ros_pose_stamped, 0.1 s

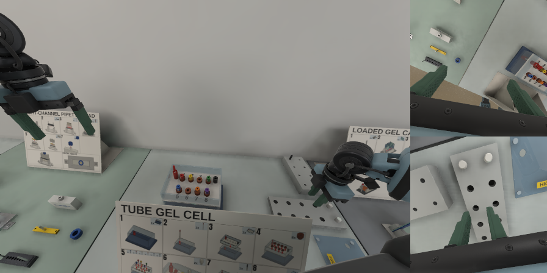R 347 -451 930, 0 0 -100, -96 28 0, 30. L 504 298 1201, 0 0 -100, 0 -100 0, 110. Base. Camera 155 -15 1406, 79 -13 -60, -17 -99 0
right_pose: {position: {x: 0.3472, y: -0.4513, z: 0.9296}, orientation: {x: -0.601, y: 0.800, z: 0.002, w: 0.002}}
right_gripper: {position: 0.0297}
left_pose: {position: {x: 0.5043, y: 0.2981, z: 1.2005}, orientation: {x: 1.000, y: 0.000, z: 0.001, w: 0.001}}
left_gripper: {position: 0.1100}
base: {forward: 0.0000, left: 0.0000, turn_left: 0.000}

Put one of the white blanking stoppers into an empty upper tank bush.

right_pose: {position: {x: 0.3370, y: -0.5114, z: 0.9137}, orientation: {x: -0.601, y: 0.799, z: 0.000, w: 0.001}}
left_pose: {position: {x: 0.5044, y: 0.2982, z: 1.2006}, orientation: {x: 1.000, y: 0.000, z: 0.001, w: 0.001}}
base: {forward: -0.0001, left: 0.0001, turn_left: 0.000}
